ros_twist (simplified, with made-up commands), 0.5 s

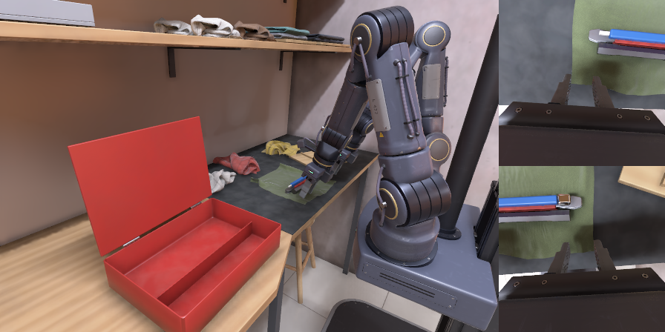R 336 -166 45, 33 -3 -94, -7 -100 1, 39. L 357 36 41, 34 -3 -94, -11 -99 0, 34. Base. Camera 57 845 471, 51 -77 -38, -83 -56 2

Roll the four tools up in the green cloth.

right_twist: {linear: {x: -0.002, y: -0.004, z: -0.046}, angular: {x: 0.00, y: 0.00, z: -0.06}}
right_gripper: {position: 0.036}
left_twist: {linear: {x: -0.002, y: 0.000, z: -0.039}, angular: {x: -0.02, y: -0.02, z: 0.00}}
left_gripper: {position: 0.034}
cmd_vel: {linear: {x: 0.000, y: 0.000}, angular: {z: 0.000}}
